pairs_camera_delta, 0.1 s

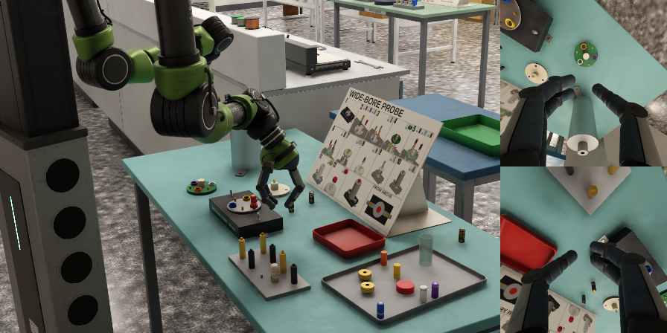R 72 83 1637, 4 93 35, -96 -7 28, 19, tips 0 -18 145, 12 18 147, -12 17 146. L -136 -150 1944, 5 94 34, -80 -17 58, 25, tips 0 22 146, 12 -20 147, -12 -20 147. Base. Camera 1511, -5 -94 -34

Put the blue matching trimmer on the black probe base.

R: position x=+30 y=+21 z=-56 rotation rx=-0.3 ry=+0.5 rz=-0.3 grip=+1 thumb thumb_x=+0 thumb_y=-1 thumb_z=+0 index index_x=+0 index_y=+0 index_z=+0 middle middle_x=+0 middle_y=+0 middle_z=+0 | L: position x=+0 y=+0 z=+0 thumb thumb_x=+0 thumb_y=+0 thumb_z=+0 index index_x=+0 index_y=+0 index_z=+0 middle middle_x=+0 middle_y=+0 middle_z=+0 | base forward=+0 left=+0 turn_left=+0.0
